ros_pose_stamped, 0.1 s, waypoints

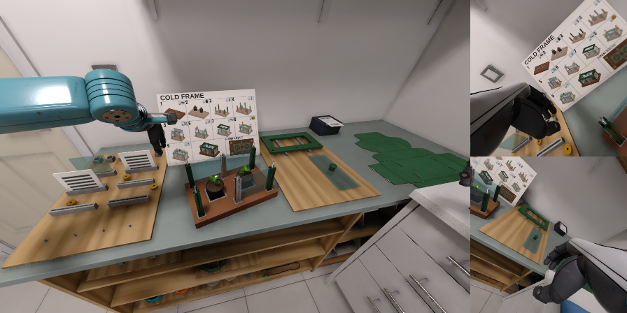R 425 -427 1052, 0 0 -100, 100 6 0, 46, tips 15 16 124, 24 77 125, 6 77 125. L 571 277 1004, 9 3 -100, -92 -38 -10, 15, tips 15 -32 125, 24 -62 126, 6 -62 125. Base. Head 6 37. Camera 200 9 1271, 79 8 -61, 10 -99 0
right_pose: {position: {x: 0.4252, y: -0.4273, z: 1.0516}, orientation: {x: 0.684, y: 0.730, z: 0.001, w: 0.001}}
right_gripper: {position: 0.0460}
right_thumb: {thumb_x: 0.0150, thumb_y: 0.0164, thumb_z: 0.1243}
right_index: {index_x: 0.0238, index_y: 0.0773, index_z: 0.1254}
right_middle: {middle_x: 0.0065, middle_y: 0.0775, middle_z: 0.1253}
left_pose: {position: {x: 0.5709, y: 0.2768, z: 1.0036}, orientation: {x: -0.831, y: 0.553, z: -0.028, w: 0.039}}
left_gripper: {position: 0.0151}
left_thumb: {thumb_x: 0.0153, thumb_y: -0.0317, thumb_z: 0.1248}
left_index: {index_x: 0.0243, index_y: -0.0615, index_z: 0.1256}
left_middle: {middle_x: 0.0062, middle_y: -0.0620, middle_z: 0.1254}
base: {forward: 0.0000, left: 0.0000, turn_left: 0.000}
head: {pan: 0.101, tilt: 0.650}

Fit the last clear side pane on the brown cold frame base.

right_pose: {position: {x: 0.4255, y: -0.4267, z: 1.0516}, orientation: {x: 0.683, y: 0.731, z: 0.001, w: 0.002}}
right_thumb: {thumb_x: 0.0152, thumb_y: 0.0163, thumb_z: 0.1243}
right_index: {index_x: 0.0237, index_y: 0.0767, index_z: 0.1253}
right_middle: {middle_x: 0.0065, middle_y: 0.0777, middle_z: 0.1253}
left_pose: {position: {x: 0.5752, y: 0.3335, z: 1.0006}, orientation: {x: -0.834, y: 0.549, z: -0.027, w: 0.040}}
left_gripper: {position: 0.0150}
left_index: {index_x: 0.0244, index_y: -0.0624, index_z: 0.1246}
left_middle: {middle_x: 0.0062, middle_y: -0.0619, middle_z: 0.1254}
base: {forward: -0.0002, left: -0.0004, turn_left: 0.000}
head: {pan: 0.103, tilt: 0.650}
